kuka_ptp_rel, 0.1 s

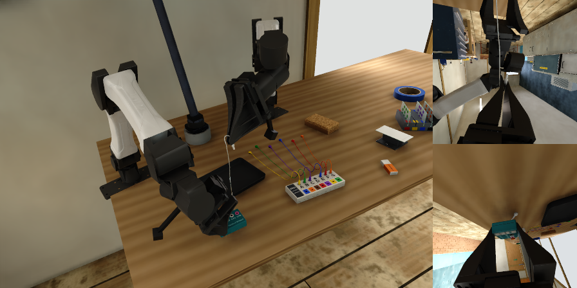R joints 1 24 93 54 51 -74, 454 -220 55, 10 64 -77, -98 20 3, 44. L joints 41 30 62 18 52 -25, 450 -156 268, 16 -95 -27, 97 10 20, 5. Camera 888 -463 603, -72 44 -54, 57 81 -10

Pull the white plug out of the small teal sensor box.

R: PTP_REL {A1 -0.43, A2 0.00, A3 1.82, A4 -2.42, A5 1.08, A6 0.30}
R: GRIP(34.4)
L: PTP_REL {A1 0.10, A2 -0.75, A3 0.26, A4 0.93, A5 1.09, A6 0.45}
L: GRIP(0.0)
